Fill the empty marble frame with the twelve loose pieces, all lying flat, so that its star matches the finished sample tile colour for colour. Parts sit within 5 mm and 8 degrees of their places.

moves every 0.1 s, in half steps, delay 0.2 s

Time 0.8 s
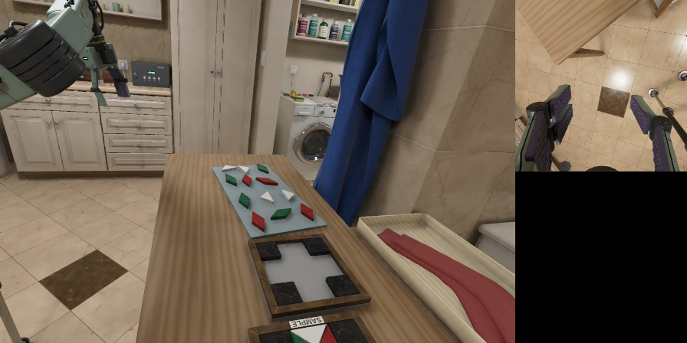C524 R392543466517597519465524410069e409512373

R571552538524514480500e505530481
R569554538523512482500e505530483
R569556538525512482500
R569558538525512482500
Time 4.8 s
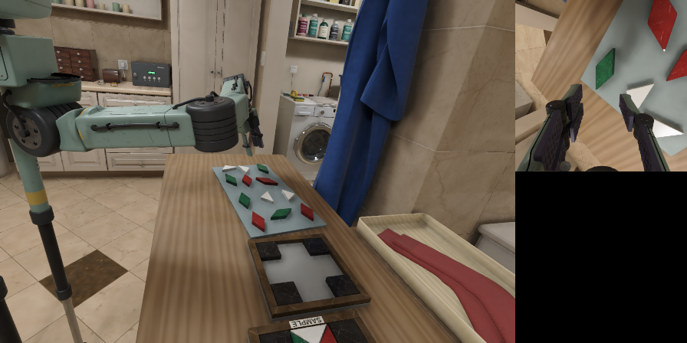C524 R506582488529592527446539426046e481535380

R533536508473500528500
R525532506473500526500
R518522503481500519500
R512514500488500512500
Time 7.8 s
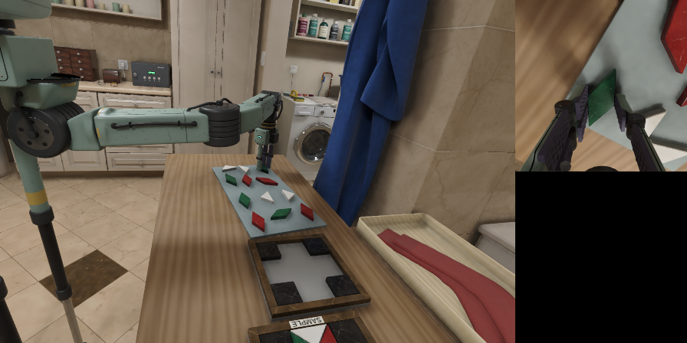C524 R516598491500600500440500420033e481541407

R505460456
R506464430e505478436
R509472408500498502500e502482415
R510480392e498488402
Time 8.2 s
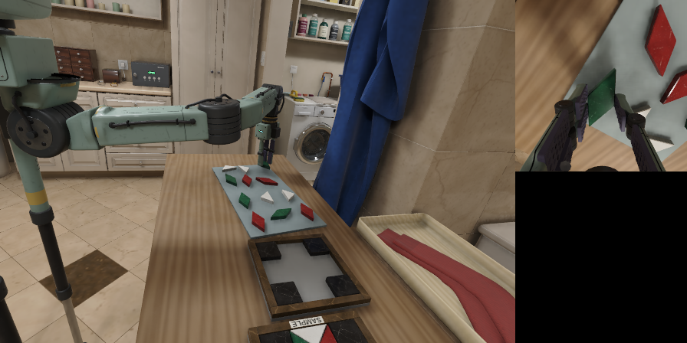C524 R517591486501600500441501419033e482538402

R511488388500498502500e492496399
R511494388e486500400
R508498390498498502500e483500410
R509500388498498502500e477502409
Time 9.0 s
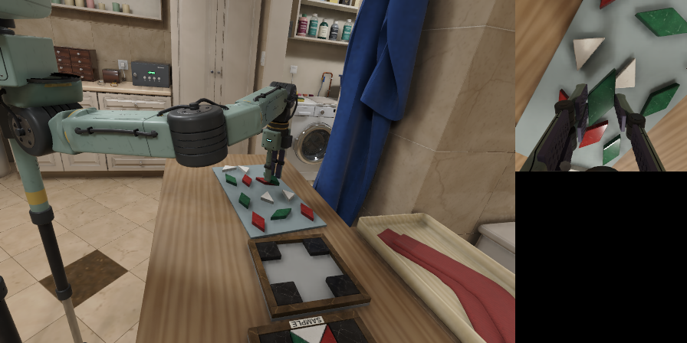C524 R521586440500600500443500418033e476536361

R511500388498498502500e459500430
R510498390498498502500
R511500388
R511504386500498500500e453508439
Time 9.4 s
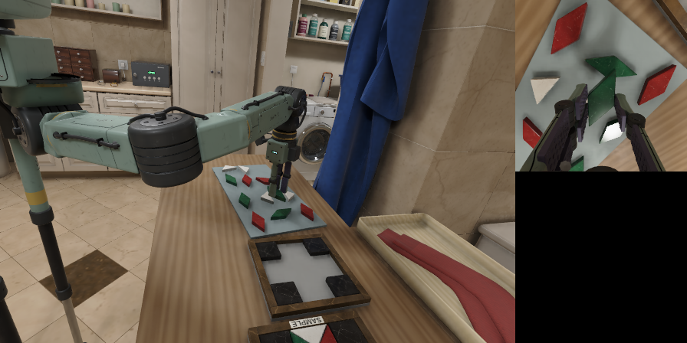C524 R523587415500600500445500417033e468537344

R511510388e454508446
R510514390498498500500e459510455
R509516396498498500500e462508461
R509516412e467510468
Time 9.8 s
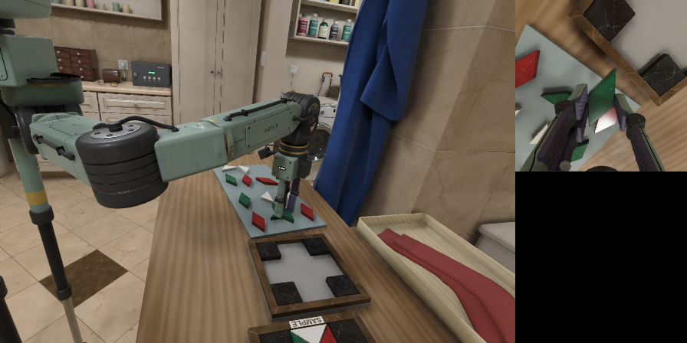C524 R525587391500600501446501416033e458539331

R507520434500498500500e475508478
R505522458e488512488
R502518478e493512493
R500510490498500500500e498504498
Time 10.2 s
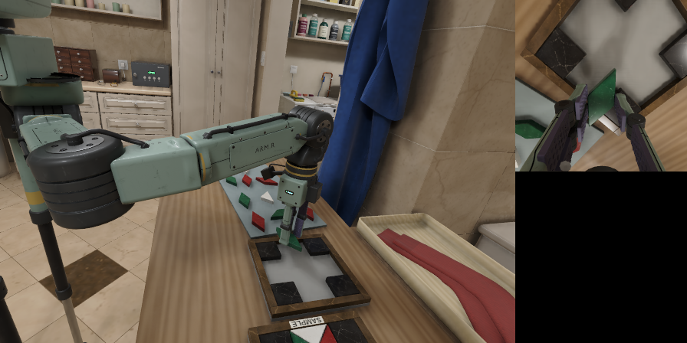C524 R527591372500600501447501415033e450541324

Re500500500
hold
hold
R502502502
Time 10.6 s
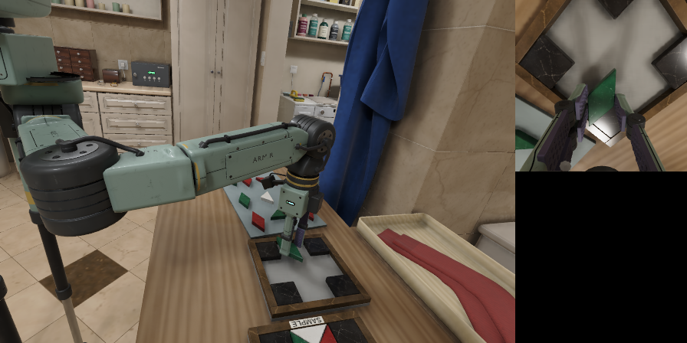C524 R527594368500600500447500415033e449543323

R502506502
R502510502
R500510500
R498510500
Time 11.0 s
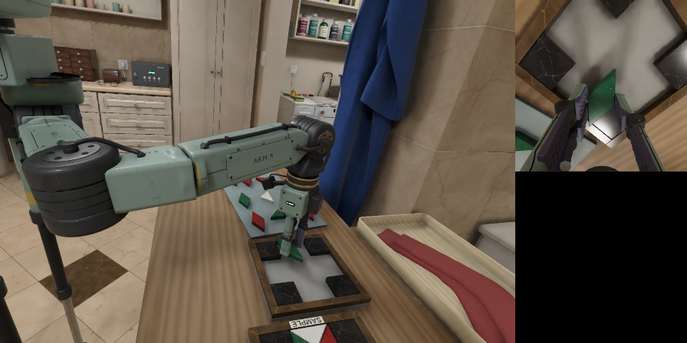C524 R527595369500600500447500415033e450543323

R498508500
hold
hold
hold
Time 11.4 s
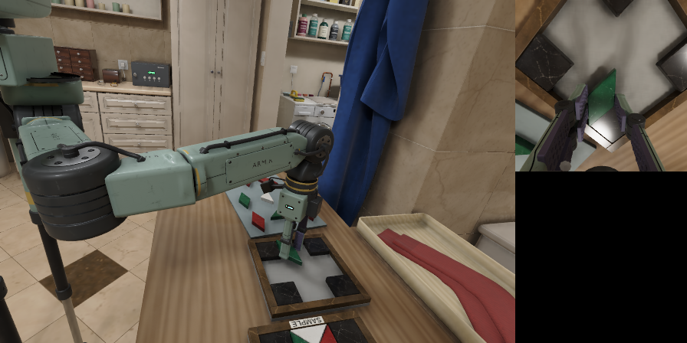C524 R527597369500600500447500415033e450544323

R500500500500500500510
R500500500500500500504
hold
hold
R500496500
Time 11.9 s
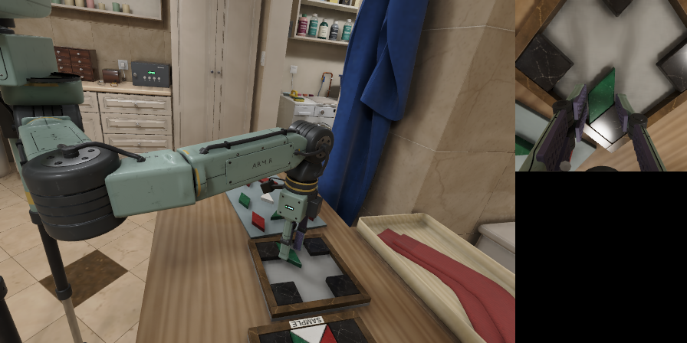C524 R527597369500600500447500415036e450544323

R500490500
R499482506500498500510
R499472518500494500500
R497470542500490500500e516482515
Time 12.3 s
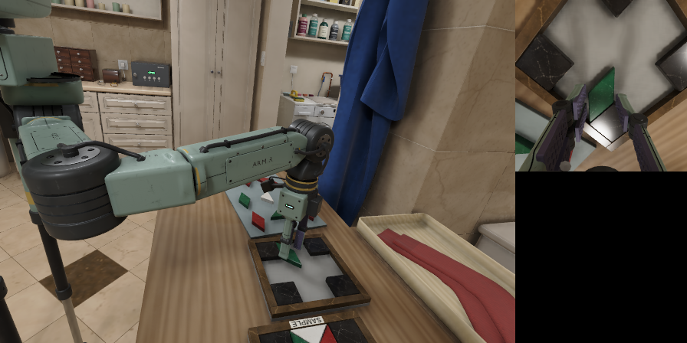C524 R527596369500600500447500415037e450544323

R493474568500488500500e523480522
R491480590500486500500e535484534
R491484600500484500500e538490539
R492490606500484500500e543494546
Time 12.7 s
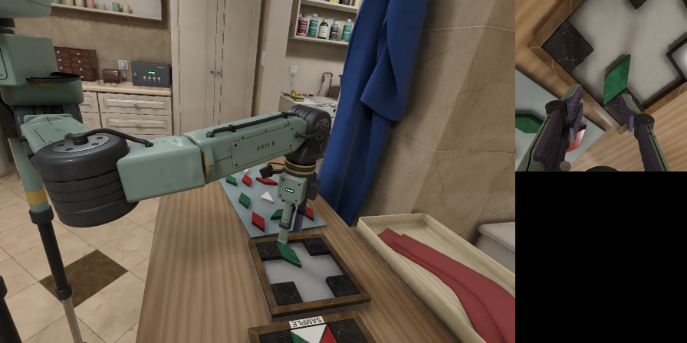C524 R526591375500600500452500412047e453540326

R491496604500484500500e544498550
R490500606502484500500e545496556
R490500608502484500500e541494558
R490500606500486500500
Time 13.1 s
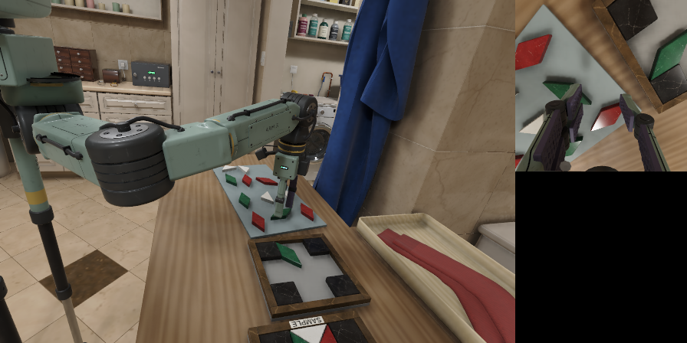C524 R524588400500600499464499407047e462539336

R490500606500484500500
R490500608502484500500
R491502604502486498500e533496570
R490504606500484498500e532494578
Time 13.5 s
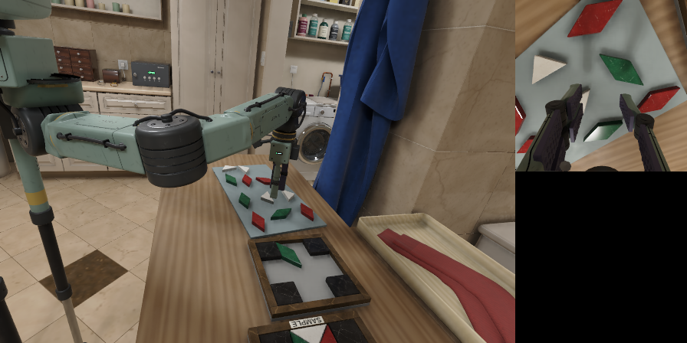C524 R522588421500600499474499404047e471538350

R490508606500484500500e529502582
R492512596502484500500e524504577
R492512584502484498500
R494512562500488498500
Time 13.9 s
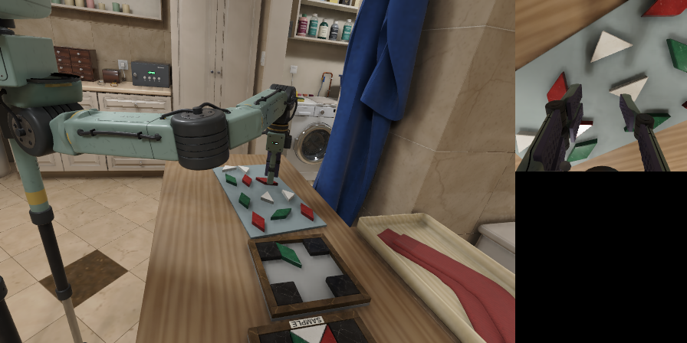C524 R520589447500600499487499401047e479538368

R497514542500490500500
R500512522
hold
hold
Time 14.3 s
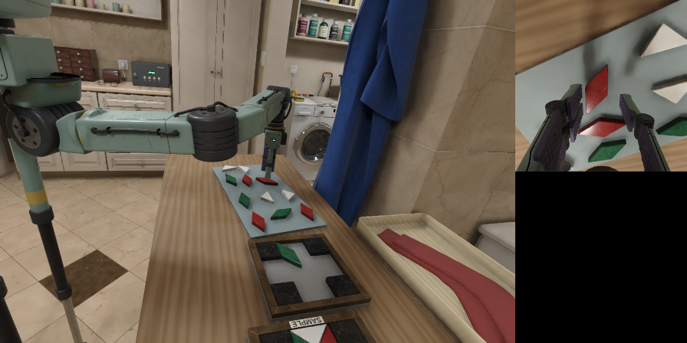C524 R519591461500600499497499400047e481539380

hold
hold
R500510500
R500520500
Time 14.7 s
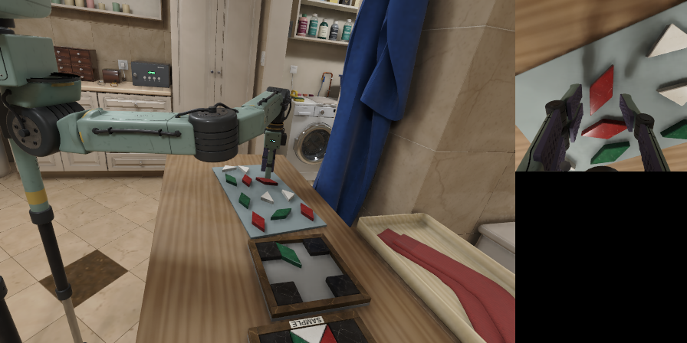C524 R519592462500600500497500400047e482540381

R500524500
R500522500
R500518500
R500512500
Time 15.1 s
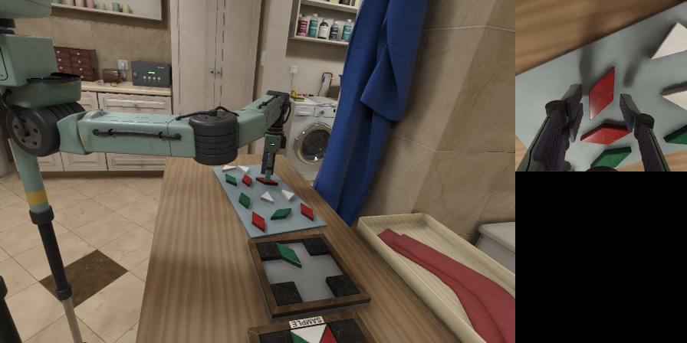C524 R519595462500600500497500400047e482542380

hold
hold
R500500500500500500480
hold
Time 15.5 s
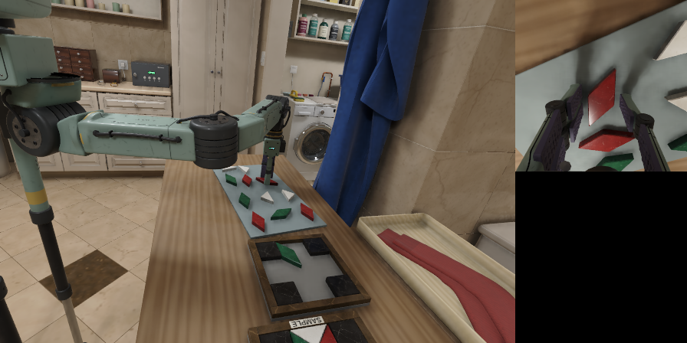C524 R519598462500600500497500400047e482543380

hold
hold
hold
hold
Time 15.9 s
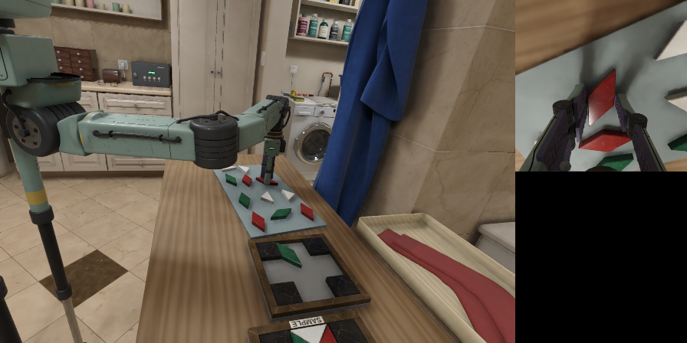C524 R519598462500600500497500400033e482543380

hold
R500492500500500500492e498488498
R500482498
R502470488500498500500
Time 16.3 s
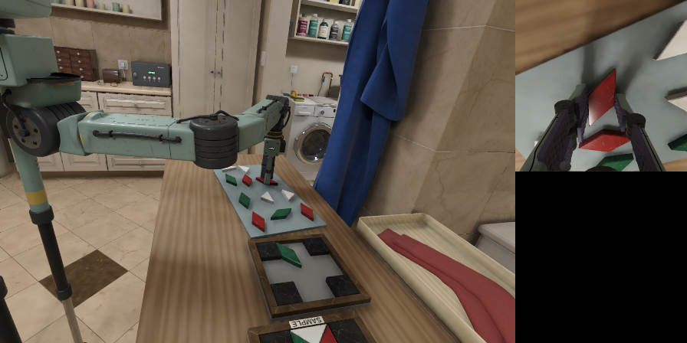C524 R519598462500600500497500400033e482543380

R507462473
R513462445500496500500
R521466420500494500500e486482441
R526476405500492500500e480488428
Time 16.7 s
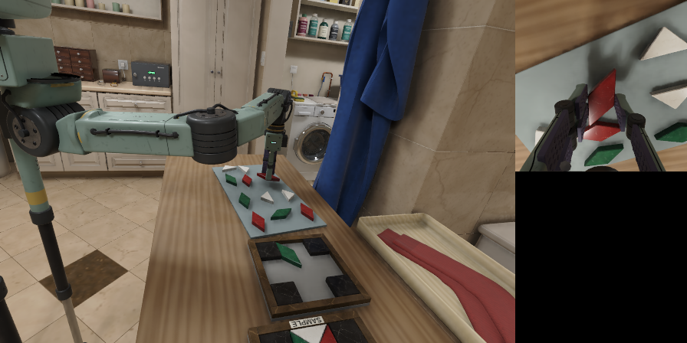C524 R520591458500600500499500400033e481540378

R527482397500492500500e478494427
R525490397500494502500e475500431
R526496391500494502500e473502433
R527500397500494500500e472502439
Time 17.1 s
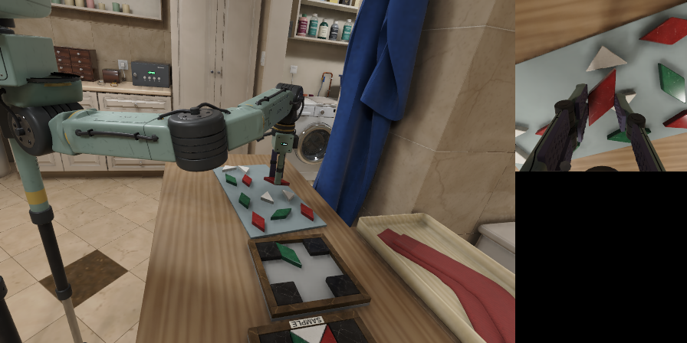C524 R525587437500600500504500400033e477538363

R528500393498494500500e471502442
R528500395498492500500e474502451
R528500395500492500500e470502450
R525500397500494500500e473504457
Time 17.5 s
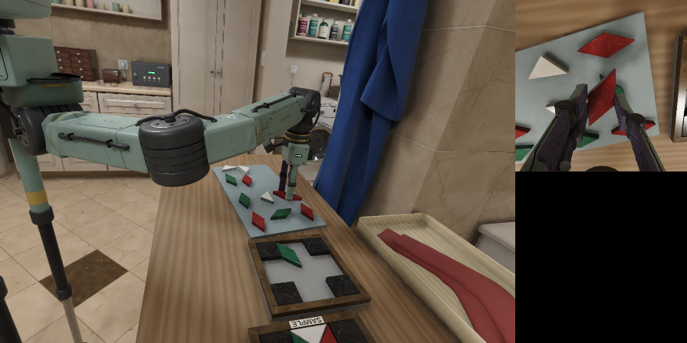C524 R531586414500600500509500400033e471538350

R526500393498494500500e470502459
R528502395498494500500e473504465
R528506393498494500500e475502469
R528510393500492500500e478502474
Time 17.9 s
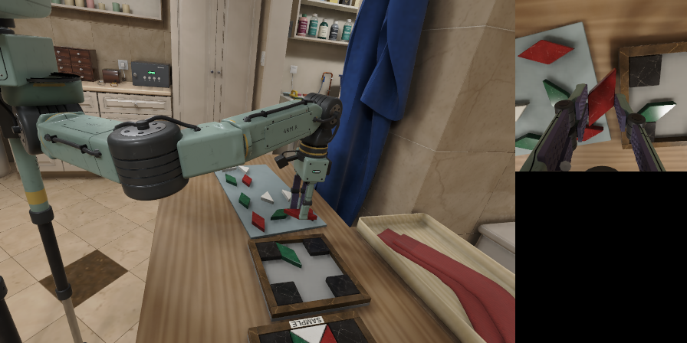C524 R537586391500600500514500401033e465539340

R525514397500492500500
R523516411498494500500
R519520424498494500500
R513522447498496498500
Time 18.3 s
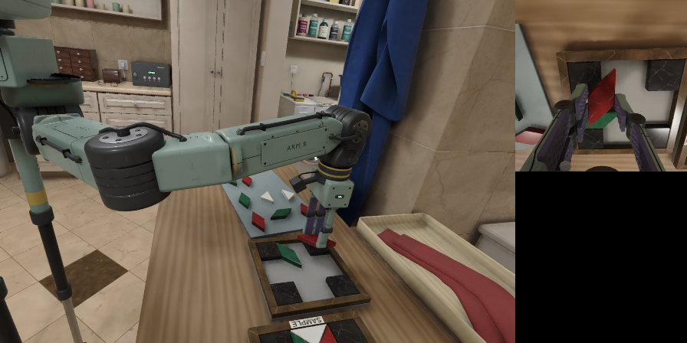C524 R543589368499600501520501402033e460540334

R509522471498498498500
R504514487
R501504496500498500500
hold
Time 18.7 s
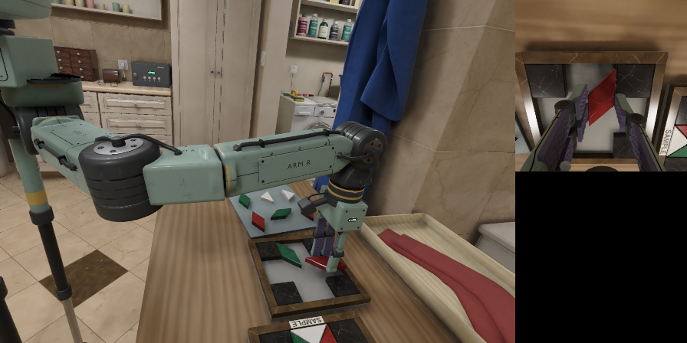C524 R545593358500600500523500403033e459543332

hold
R502504502
R502508500
R500510500
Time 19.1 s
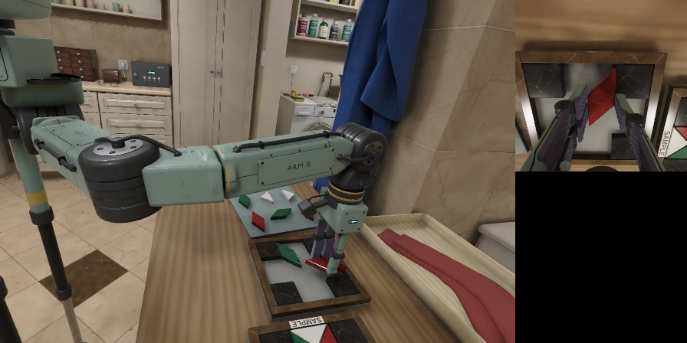C524 R545594358500600500523500403033e459543332

R500510500
R500510500e496498497
R500508498
R498504498
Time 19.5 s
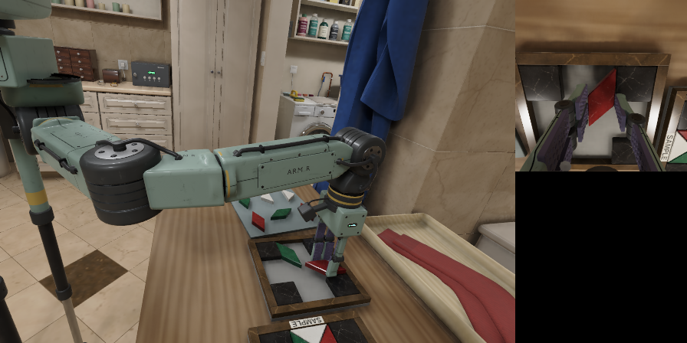C524 R545596358500600500523500403033e459544332

hold
hold
hold
R502500502500500500510
R502500500500500500504
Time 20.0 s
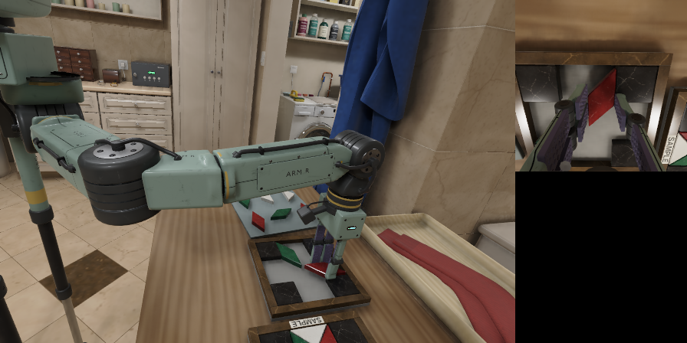C524 R545597357500600500523500403033e459544332

R500500500
hold
R500496500
R500490500
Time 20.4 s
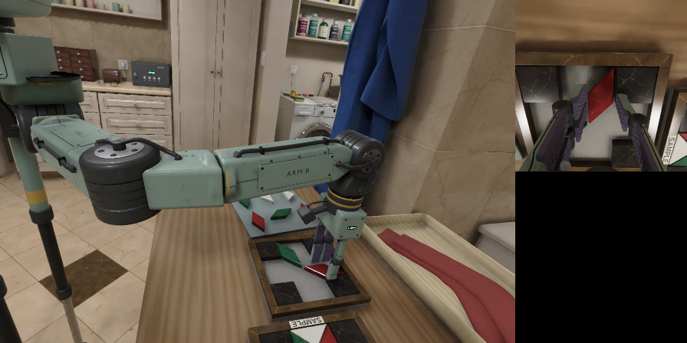C524 R545597357500600500523500403037e459544332

R497480506500496500510
R495472515500490500500
R489472531500480500500
R483474552500472500500
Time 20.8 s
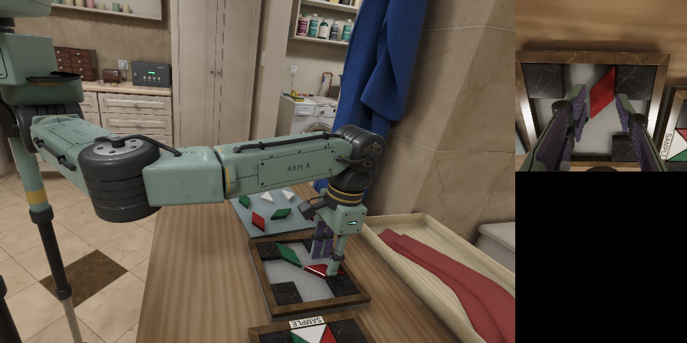C524 R545594358500600500525500403040e459543332

R477478567500468500500e501486504
R475484575500468500500e507486509
R473490579500466500500
R472496581500466500500
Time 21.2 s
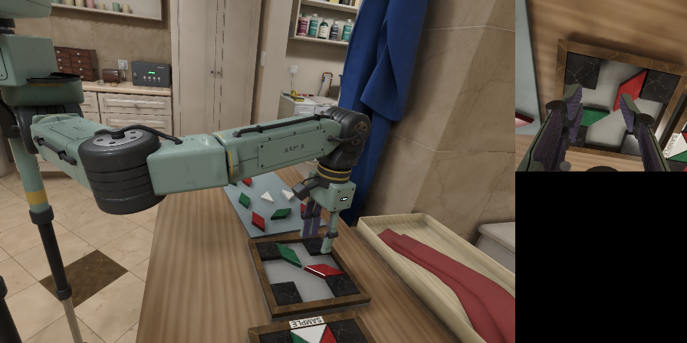C524 R541588370500600500545500411047e459541333

R472500581500466502500
R472502581500468502500e515500519
R472506581502468500500e515498519
R472508583502466500500
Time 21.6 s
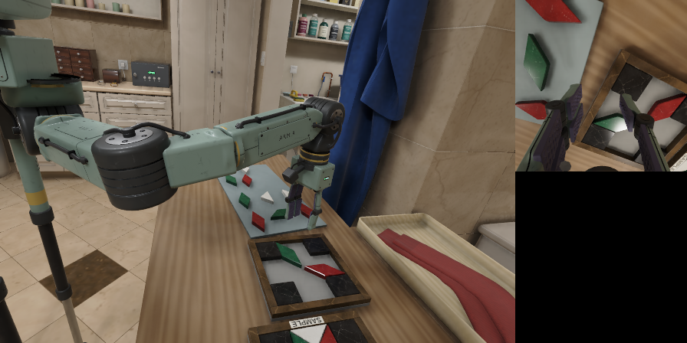C524 R535588388500600499566499425047e462541336

R475510575500466502500
R479512565500468502500
R484514550502472500500
R489514531502480500500
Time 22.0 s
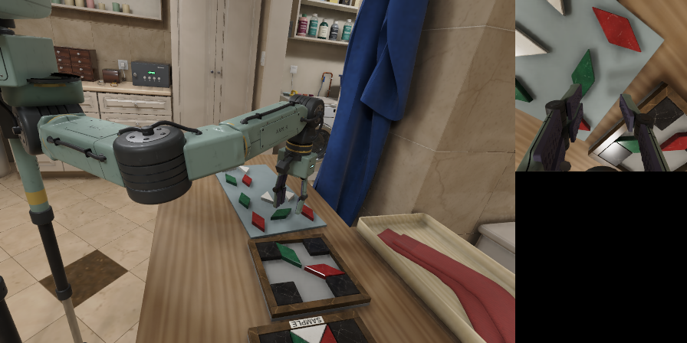C524 R529589404500600499583500444047e466541341

R493510515500488500500e505500507
Re502498502
R500500502
hold
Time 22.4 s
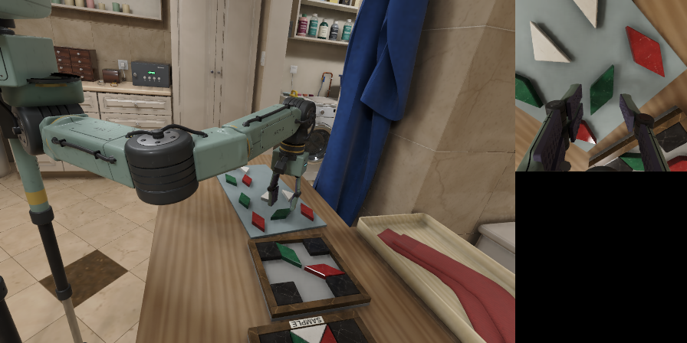C524 R527592410500600500589500455047e468543344

hold
R502510500
R500520500
R500526500
R500524498
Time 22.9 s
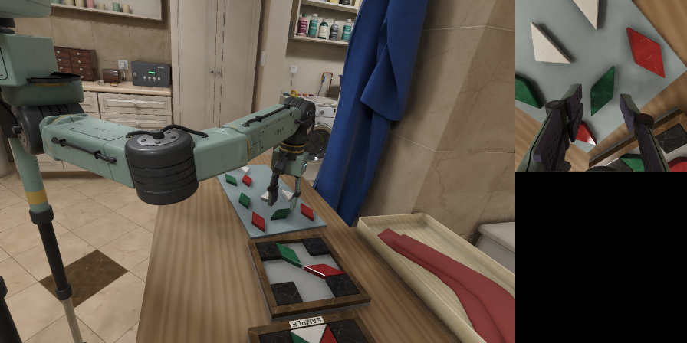C524 R527593411500600500589500455047e468543344

R500518498
R500512500
hold
hold
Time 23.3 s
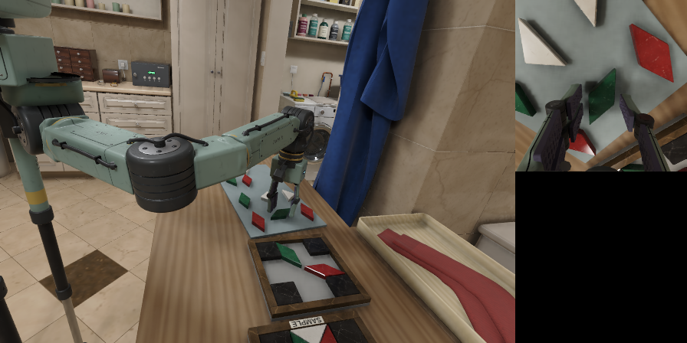C524 R527598411500600500589500455047e468546343

R500500500500500500480
hold
hold
hold
